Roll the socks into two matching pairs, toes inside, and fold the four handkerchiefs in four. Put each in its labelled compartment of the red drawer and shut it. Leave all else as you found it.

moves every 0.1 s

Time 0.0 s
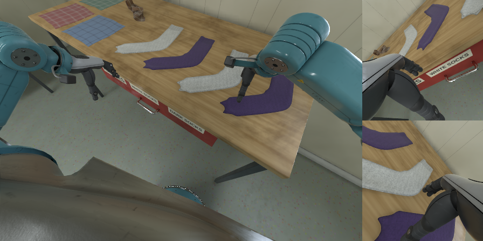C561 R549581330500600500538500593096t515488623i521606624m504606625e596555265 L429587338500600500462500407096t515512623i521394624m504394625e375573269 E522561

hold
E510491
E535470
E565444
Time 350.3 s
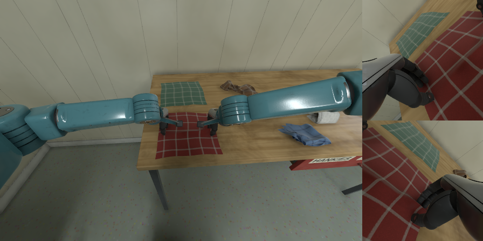C545 R529603341500600500503500600023t515529624i521567625m504567625e592526293 L480603343500600500496500400022t515470625i521434626m504433625e408552297 E500545

R500502498t502524492i499485495m500493497 L499503497t502483495i499509497m500505498
R500501498t504532486i499479493m500489496 L499503497t502478492i499514495m500507497
R500501498t503526487i499482493m500490496 L500502497t502477490i499515494m500508497
R500500498 Lt502480490i500514495m500507498
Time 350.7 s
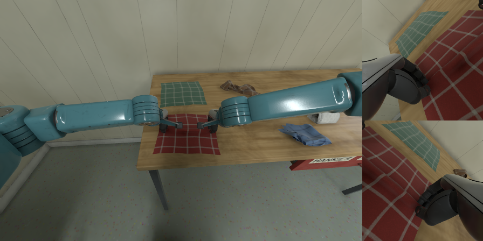C545 R529604340500600500503500600000t516544620i520558623m504560623e592526292 L479604341500600500497500400000t516456620i521442623m504440622e407552296 E500545

R500500498t503523488i500483493m501492497 L500500498t503478488i499516493m500507498
R500500498 L500500497t503476487i499518493m500507498
R499500498t503524487i499481492m500491497 Li499519492m500507498
R499500498m500490497 L500501498t504475487i500520492m501507498
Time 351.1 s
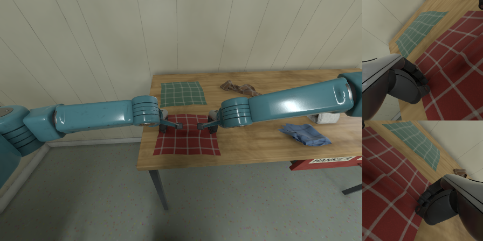C545 R529604339500600500503500600000t515544620i518558623m504559623e592526292 L479603341500600500497500400000t516455621i520441624m504442623e407552296 E500545

R500500498t503525487i499480492 L500501498t504474486i500521491m501508497
R500500498i504480492 L500501498
R500501498t505526486i504479491m501491496 L499501498i503522491m500508497
R500501498t504527486i502478490m501490496 L499501498t505473485
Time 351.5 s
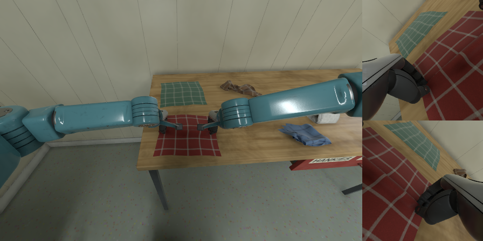C545 R529603338500600500503500600000t516544621i519558624m505558624e592526292 L479603340500600500497500400000t515455621i517441624m504443623e407553296 E500545

Rt503527485
L500502499i502523490
Rt504528485m500489495 Lm500508496
Lt504472484
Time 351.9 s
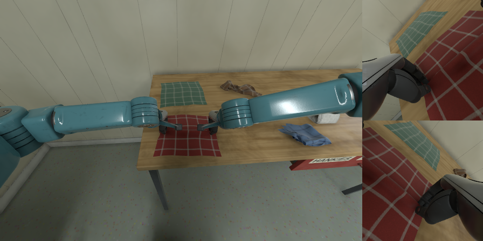C545 R529603338500600500503500600000t515544621i518558624m505558624e592526292 L479603340500600500497500400000t518455621i521442624m504445623e407553296 E500545

L501502500
Ri502477490 Lm501506497
Lt502472484
hold
Rt505528484i502476489 Li498524489
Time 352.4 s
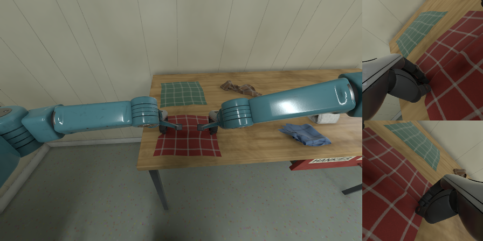C545 R529603338500600500503500600000t515544622i517558625m505558624e592526292 L479603340500600500497500400000t518455621i521441625m504448621e407553296 E500545

R501499501m500488495 L501500500
R501493502 L501495502
R500487503 L501489504t502472484
R501483504t503529484 L501484505m500504499e502488503
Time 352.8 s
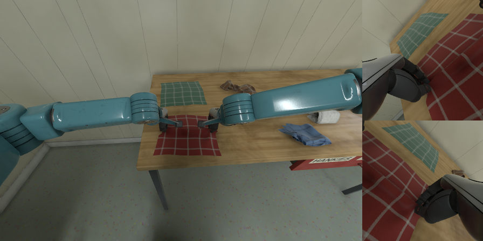C545 R529600339500600500503500600000t517544622i521558625m504558625e593524291 L479600340500600500497500400000t518454622i522441625m504448621e407551296 E500545

R501482506m501488494 L501483506t502471484
R502482507 L501483507
R501482508 L501482508i498525488m501504498
R501481509 L501482509t502471483
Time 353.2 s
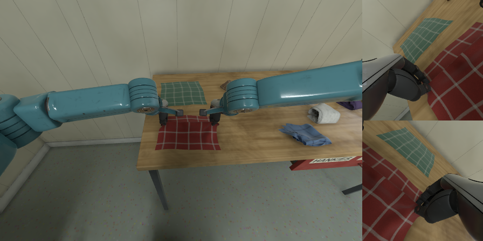C545 R530592342500600500503500600000t517544622i522558625m505558625e593521290 L480592343500600500497500400000t518454622i521441625m504449622e408547298 E500545

R501481511500499500500 L501482510i498526488
R502481514 L501481511500499500500
R502481515500499500500 L502481512
R502482516500498500500 L502482513501498500500
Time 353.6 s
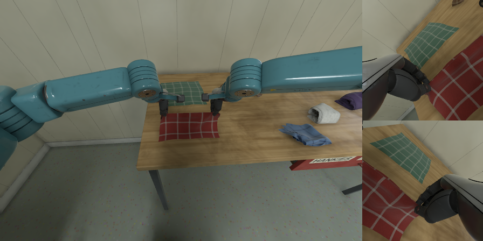C545 R530584348500600500502500600000t517544622i522558625m505558625e593517289 L480585348500600500498500400000t518454622i522441625m505449622e410543299 E500545

R501482517500498500500e495492500 L501482514
R501483518500498500500e495492500 L502482514500499500500
R502485518 L502484514500498500500
R502487518501498500500 L502486515
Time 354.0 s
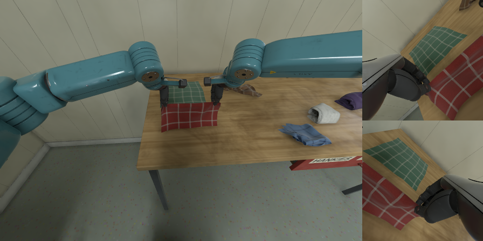C545 R531577355500600500499500600000t517544622i522558625m505558625e591515289 L481577354500600500501500400000t518454622i522441625m505449622e414539300 E500545

R502488518501498500500 L502487516500498500500
R502489518500498500500 L502488515500498500500
R502490518500498500500 L503489515501498500500e510490502
R502492517500498500500 L502491515501498500500
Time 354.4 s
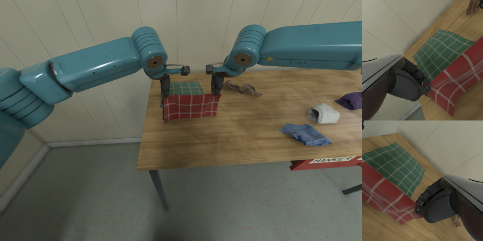C545 R532572363500600500496500600000t517544622i522558625m505558625e589515291 L482572361500600500503500400000t518454622i522441625m505449622e418536301 E500545

R502493516 L502492514500498500500
R502494515501499500500 L502493513500498500500
R501495511501498500500 L502495510
R501498506
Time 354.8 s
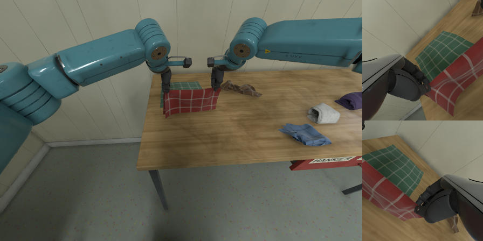C545 R533570368500600500494500600000t517544622i521558625m505558625e586516292 L483570366500600500506500400000t518454622i522441625m505449622e423534302 E500545

R500501501 L500501500501500500500
R501505496501500500500 L500505497
R501509494 L501509494502500500500
R501511493502501501500 L502511493
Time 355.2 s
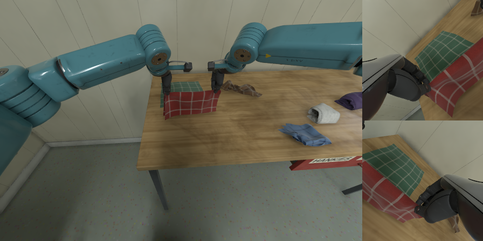C545 R533572367500600502494499600000t517544622i522558625m505558625e587516292 L483572364500600502506502400000t518454622i522441625m505449622e422535302 E500545

R501511492502500501500 L501511493502500500500
R501511491502500500500 L500511492502500500500
R501512491502500500500 L501512490502500501500
R501513490502500500500 L501512489502500501500
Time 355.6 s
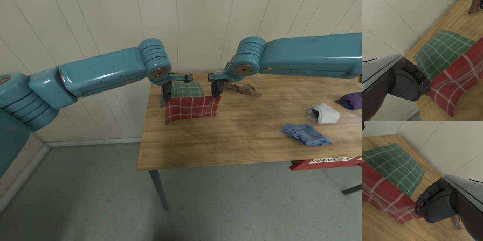C545 R533577363500600505494495600000t517544622i522558625m505558625e591518291 L484577360499600505506505400000t518454622i522441625m505449622e419538301 E500545

R502512489502500500500 L502512489502500500500
R502512488503500500500 L502512488503500500500
R502512487503500500500 L501512487503500500500
R502511486503500500500 L501511486502500500500
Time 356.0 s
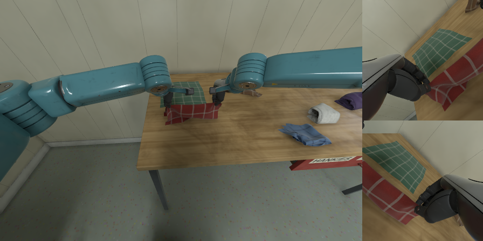C545 R534582358500600509494491599000t517544622i522558625m505558625e595519289 L484582355500600509506509401000t518454622i522441625m505449622e417541301 E500545

R501510485502500500500e508501495 L501511485502500500500e496503499
R501511484502500501500e509502495 L502511484503500500500
R501511484503500500500e508504496 L502510484503500501500
R502511484503500500500e509507496 L502511484503500501500
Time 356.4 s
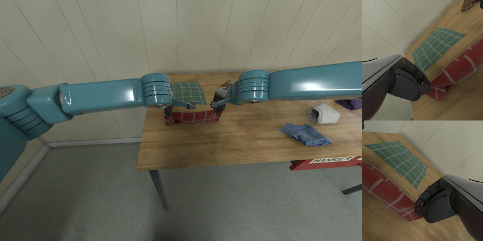C545 R535587352499599514494486599000t517544622i522558625m505558625e598521287 L485587349499599514505514401000t518454622i522441625m505449622e415543300 E500545

R502511484503500500500e509507496 L501511484
R502512484502500500500e507507497 L501512484502500500500
R501512485502500500500e505506498 L501512485502500500500
R501512485502500500500 L502512485502500500500
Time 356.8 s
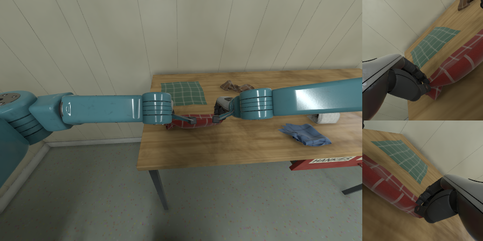C545 R535592345499598517494483598000t517544622i522558625m505558625e601524286 L485592342499599517506517402000t518454622i522441625m505449622e414546300 E500545

R501512485502500500500t503529483 L502512486502500500500
R501512486502500500500 L502511486502500501500
R501511486502500500500 L501511486502500501500
R501510486502500500500 L501510486502500500500
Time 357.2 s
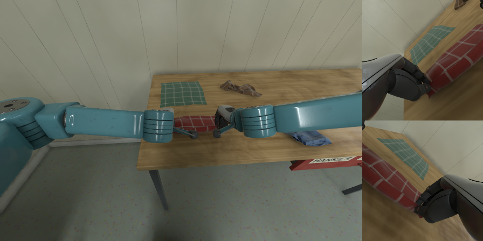C545 R536597339499598521494479598000t517544622i522558625m505558625e603527285 L486597336499598520505521402000t518454622i522441625m505449622e414550300 E500545

R502509487502500500500 L501509487502500500500
R501508487502500500500 L500508487502500500500
R501508487502500500500 L501508487502500500500
R501507488502500500500 L501507488502500500500
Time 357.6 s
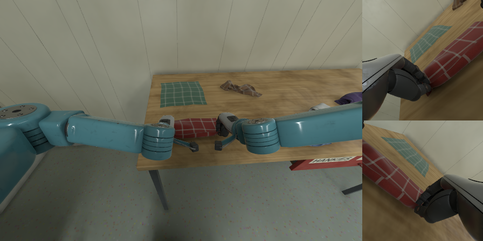C545 R536600334499597524494476597000t517544622i522558625m505558625e605531284 L486600331499597524506524403000t518454622i522441625m505449622e415553299 E500545

R501507489 L501506489502500500500
R501505489501500500500 L501506489e504502501
R500503491501500501500 L501504492501500500500
R500502496501500500500
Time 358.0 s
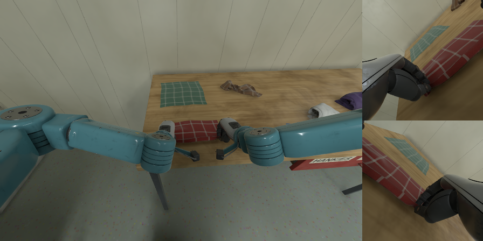C545 R536601330498597525495474597000t517544622i522558625m505558625e606533284 L487601327499597526505526404000t518454622i522441625m505449622e416554299 E500545

L500501499
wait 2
L500500500
R500500500t503528484 Lt502472484i498525488m500504498
R500500499t501519491i498483493m500491496 L500500499t500482491i498519493m500501500
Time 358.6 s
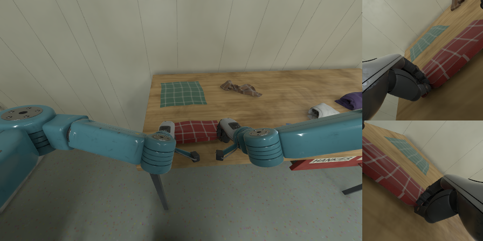C545 R536602330499597526494474596000t517544622i521558625m505558625e606533284 L487602327499597526505526403000t518454622i521441625m505449622e416554299 E500545

R500500498t499501500i499494499m499498499 L500500498t498501500i499507498m499495503
R501500498t498491502i500501500m499501500 L500500497t497511503i500501500m499492504
R501500498t499488502i501503500m499504500 L500499497t497513503i501499500m499490504
R500499498t499487502i501506500m500505500 Lt498515502i501496500m500490502
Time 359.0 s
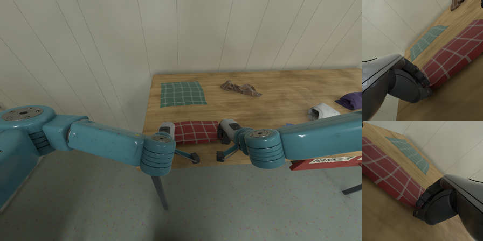C545 R537602329499597526494474597009t515535624i521559625m504560625e606533284 L487601326499597526505526403008t515464625i521441625m504441626e416554299 E500545

R500499497t499493501i500504500m500503500 L500499498t499506500i500497500m500497500
Rt500496500i500504500m500504500 L500500497t500505500i500495500m500496500
R500500498
L500500499t500502500m500498500
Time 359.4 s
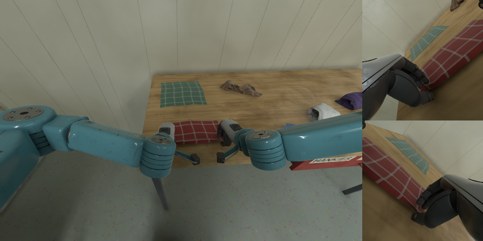C545 R537601328499597526495474596019t515530624i521564625m504564625e606533284 L487601325499597526505526403020t515471625i521436625m504436626e416554299 E500545

R500500499t500498500i500502500m500502500 L500499499t500502500i500498500m500498500
R500499497 L501499497
R500499495t500497500i500503500m500503500 L501499495t500502500i500498500m500498500
R500499494 L500499494t500502500i500498500m500498500
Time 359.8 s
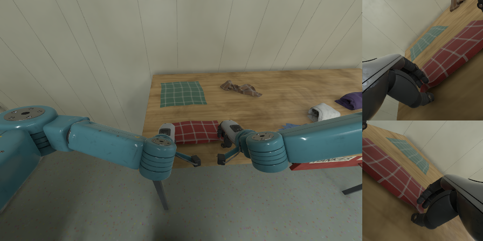C545 R536601326499597526494474596024t515527624i521566625m504567625e606533283 L487601323499597526505526404023t515472625i521434625m504434626e416555299 E500545

R501499494t500497500i500503500m500503500 L500499494t500503500i500497500m500498500
R501499494e501497499 L500499495m500498500
R501499494t500497500i500503500m500503500e500497499 L501499495t501502500i500498500m500498500
R500499494e501500499 L501500494t501502500i500498500m500497500
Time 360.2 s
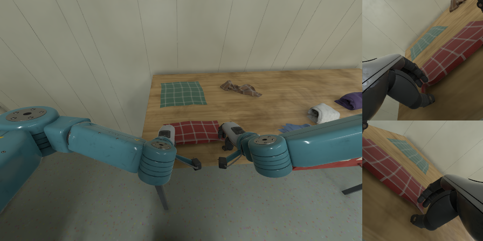C545 R537601324499597526494474596030t515525624i521569625m504570625e607533283 L487601321499597526506526404029t515475625i521431625m504431626e417555299 E500545

R500498495t500496500i500503500m500503500e502499499 L500498494t500502500i500498500
R500492496497500500500e501492498 L500491496498500500500t500504500i500497500m500497500
R500486497495500500500t500496500i500504500m500503500e502486496 L500485497495500500500t500503500
R500483497495500500500 L500484497494500500500t500504500i500496500m500496500
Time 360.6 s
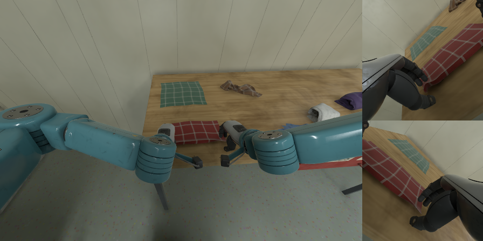C545 R537597322499598521495479598037t515521624i521573625m504573625e607530282 L487597319499598521505521402035t515478625i521428625m504428626e417554300 E500545

R502482500495500500500 L499483499494500500500
R506480507493500499500 L494480506494500500500
R509478513492500499500 L489477512493500500500
R510477515492500499500 L487476514492500499500
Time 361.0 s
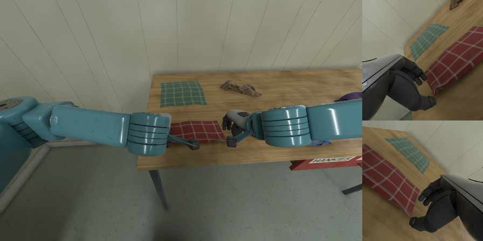C545 R540588325500599511494489599039t515520624i521574625m504574625e610523278 L484588322499599512505512401040t515480625i521426625m504425626e414549299 E500545

R511476515492500500500 L487476514491500499500e485482496
R511476515492500500500 L488477514491500499500
R509478513493500500500 L489479512493500500500
R505488508 L493488507
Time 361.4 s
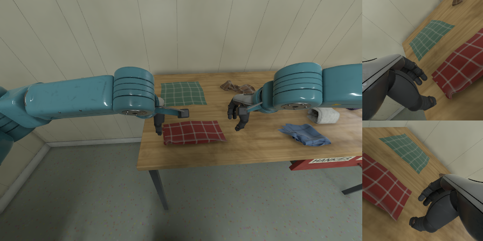C545 R544579330500600501494499600039t515520624i521574625m504574625e611518275 L479579327500600500506500400040t515480625i521426625m504425626e408543298 E500545

L498496502499500500500
R500500500500500500500
hold
hold
R498500503500504499500 L492500502500499500500
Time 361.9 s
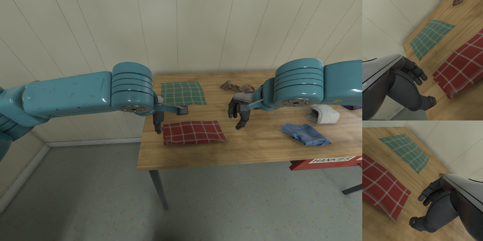C545 R544579331500600500495500600039t515520624i521574625m504574625e611517274 L479579327500600500506500400040t515480625i521426625m504425626e408542298 E500545

R495500505500509499500m500501500 L483499504t500501500
R492501506500511500500 L476498505500499500500
R492501506500512500500t500499500e483493513 L474497505500499500500
R493501506500514500500e482492513 L473497505500498500500
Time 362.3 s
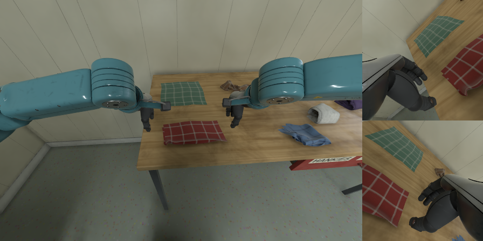C545 R541579333500600500512500599040t515519624i521574625m504575625e605515279 L469578329500600500507500400041t515481625i521426625m504425626e400542294 E500545

R491501506500515500500i500501500 L470497506500498500500i500499500
R489502506500515500500 L468497507
R489502506500515500500 L468496507500498500500t500501500m500499500e475496482
R489503505500516500500 L468497506
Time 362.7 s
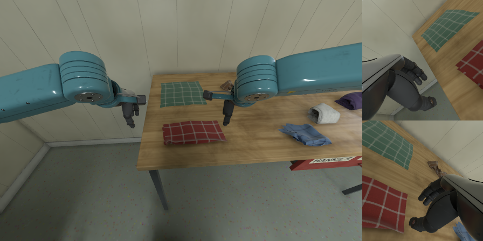C545 R537579336500600500534500594041t515519624i521575625m504575625e596513286 L455576332500600500510500401042t515481625i522425625m504425626e389541287 E500545

R488503505500517500500 L468497506500498500500
R487504505500518500500 L468497506500498500500
R487504505500518500500t501499500m500501500 L469496506i500499500
R486504505500518500500 L471496506500499500500
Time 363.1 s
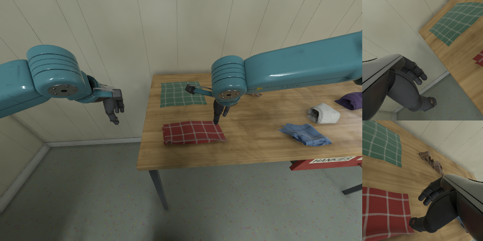C545 R531581338499600500558501582042t515519624i521575625m504575625e585513292 L442574334500600500512500401043t515482625i522424625m504424626e381541279 E500545

R486505504500518499500i500501500 L473497506500498500500
R486505503500518499500t500499500 L476498505
R486506503500518500500 L480498504
R485506502500517500500 L488499503
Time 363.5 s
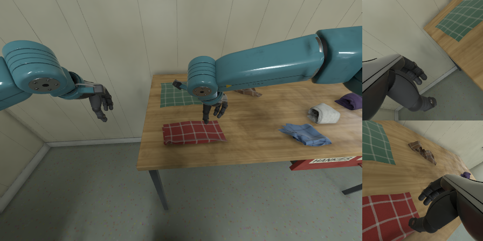C545 R525583339500600500577500563043t515518624i521576625m504576625e572515297 L432573336500600500514500401043t515482625i522424625m504424626e376541273 E500545

R483507501500517500500 L496500501500499500500
R481507501501517500500 L500500500
R480508500500517500500
R480510499500517500500
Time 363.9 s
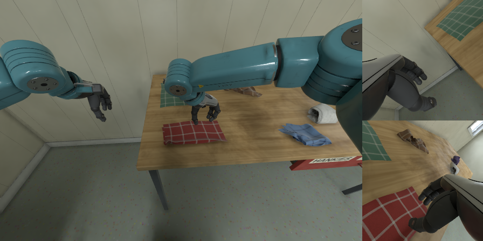C545 R517587339500600500591500542043t515518624i521576625m504576625e559519300 L432573337500600500515500401043t515482625i522424625m504424626e375541273 E500545

R481512499500516500500
R483513499500515500500
R486514499500514500500
R490515499501514500500e483520501
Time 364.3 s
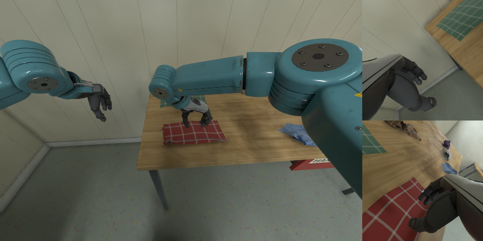C545 R510592339500600500598500520043t515518624i521576625m504576625e548526301 L432574337500600500515500401043t515482625i522424625m504424626e375541273 E500545

R493516500501512500500e488526502
R496520500500508500500e492528502
R499523500500505500500e497525501
R500516500e499519501
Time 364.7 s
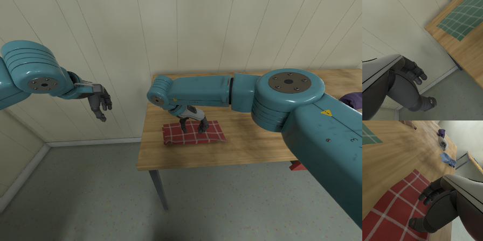C545 R509601339500600500600500509043t515518624i521576625m504576625e544537301 L432574337500600500515500401043t515482625i522424625m504424626e375541273 E500545

R500508500e501511500
R500504500
R500504500
R500504500
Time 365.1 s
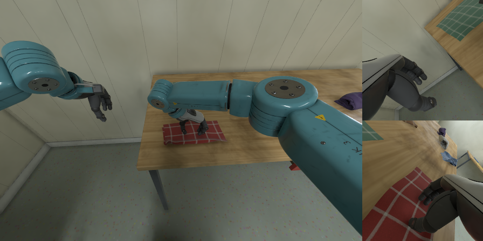C545 R509603339500600500600500509043t515518624i521576625m504576625e544540301 L432574337500600500515500401043t515482625i522424625m504424626e375541273 E500545

R500503500
R500502500
Rt500502500i500498500m501499500
R499502500t500507500i500496500m501498500
Rt501516498i500491499m500495499
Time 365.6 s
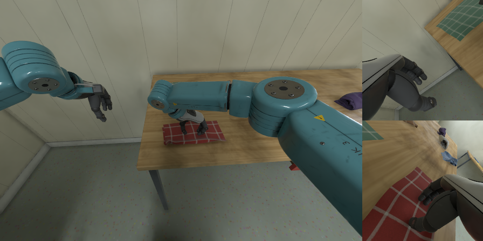C545 R509603339500600500600500509039t515520624i521574625m504574625e544541301 L432574337500600500515500401043t515482625i522424625m504424626e375541273 E500545

R498502500t502527493i499483496m500491498
R498502500t503532489i499479494m500488497
R497501499t502519493i500486496
R497500499t500503500i500496500m500495500
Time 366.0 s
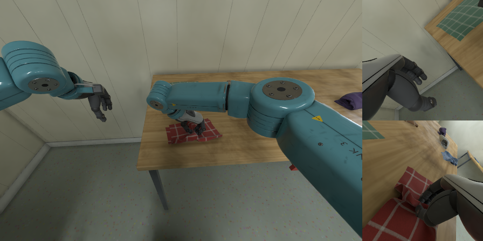C545 R508604339500600500600500509001t517544618i521559622m504563622e543541301 L432574337500600500515500401043t515482625i522424625m504424626e375541273 E500545

Rt499497502i500499501m500499501
R498500500t499495503i500500501m500500501
R498500500t499493503i500502501m500501501
R497500500t499490504i500505502m500502502
